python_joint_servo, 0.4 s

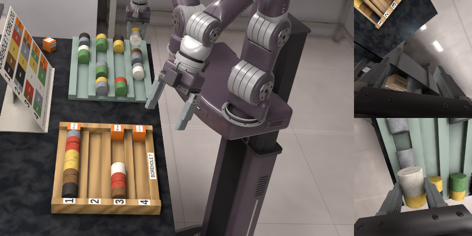R joints 92 51 10 88 1 30 17, 41 -640 972, 1 -1 -100, 94 -34 1, 47. L joints 19 -10 3 122 0 41 0, 378 297 1295, 37 13 -92, -32 95 0, 94. Torso joints 843. Base. Camera 922 1259 2080, -42 -70 -58, -89 43 13
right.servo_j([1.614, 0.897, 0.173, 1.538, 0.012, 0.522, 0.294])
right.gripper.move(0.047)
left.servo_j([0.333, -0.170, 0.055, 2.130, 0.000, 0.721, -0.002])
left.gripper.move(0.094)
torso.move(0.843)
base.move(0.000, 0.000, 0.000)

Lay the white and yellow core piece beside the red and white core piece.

right.servo_j([1.457, 0.711, 0.220, 2.005, -0.015, 0.203, 0.475])
right.gripper.move(0.033)
left.servo_j([0.333, -0.194, 0.100, 2.105, 0.003, 0.726, -0.005])
